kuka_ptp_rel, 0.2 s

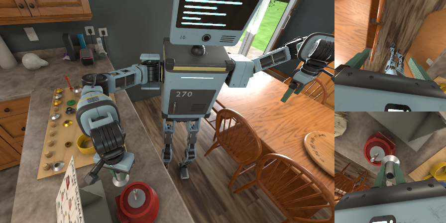R joints 114 44 -97 71 -81 96 44, 548 -349 249, 2 1 -100, -29 -96 -1, 22. L joints 17 116 23 115 128 -104 63, 271 403 388, 0 1 -100, 49 -87 0, 110. Torso joints 513. Base. Camera 801 -232 797, -72 9 -69, 7 100 6

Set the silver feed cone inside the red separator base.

R: PTP_REL {A1 -0.16, A2 -7.74, A3 -1.34, A4 -8.53, A5 1.55, A6 -0.94, A7 -3.90}
R: GRIP(16.4)
L: PTP_REL {A1 0.16, A2 0.05, A3 0.08, A4 0.11, A5 0.12, A6 -0.04, A7 0.14}
